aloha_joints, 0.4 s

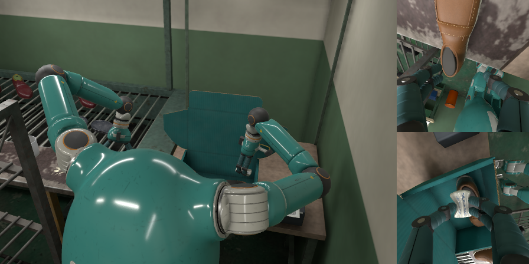R joints 69 42 -46 92 -105 99 62, 491 -121 919, -1 12 -99, -100 8 2, 22, tips 0 -21 146, 12 18 147, -12 18 147. L joints 108 78 -125 102 -61 73 -36, 343 368 896, -41 0 -91, 40 -90 -18, 76, tips 0 47 145, 12 -46 146, -12 -46 146. Torso joints 478. Base. Camera -531 -360 1756, 77 33 -55, 40 -92 1
[1.893, 1.362, -2.177, 1.785, -1.071, 1.280, -0.627, 0.60, 0.000, 0.047, 0.145, 0.012, -0.046, 0.146, -0.012, -0.046, 0.146, 1.205, 0.727, -0.796, 1.611, -1.825, 1.733, 1.078, 0.17, 0.000, -0.021, 0.146, 0.012, 0.018, 0.147, -0.012, 0.018, 0.147, 0.478, 0.000, 0.000, 0.000]

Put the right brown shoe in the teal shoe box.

[1.821, 1.422, -2.144, 1.779, -1.181, 1.311, -0.787, 0.61, 0.000, 0.048, 0.145, 0.012, -0.046, 0.146, -0.012, -0.047, 0.146, 1.236, 0.663, -0.844, 1.600, -1.810, 1.731, 0.877, 0.15, 0.000, -0.019, 0.145, 0.012, 0.017, 0.146, -0.012, 0.017, 0.147, 0.478, 0.000, 0.000, 0.000]
